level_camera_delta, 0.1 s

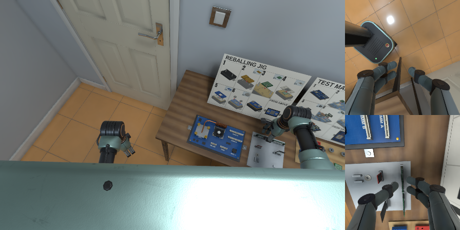R 492 809 276, 0 100 0, 37 0 93, 16, tips 0 -17 145, 12 16 146, -12 16 146. L -225 790 199, -3 100 -3, -62 1 78, 24, tips 0 21 145, 12 -20 147, -12 -20 146. Base. Camera 872, 0 90 44, 100 0 0

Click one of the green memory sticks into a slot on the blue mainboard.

R501514499501500500501t500500500i500500500m500500500 L500500500500500500501t500500500i500500500m500500500 B500500500
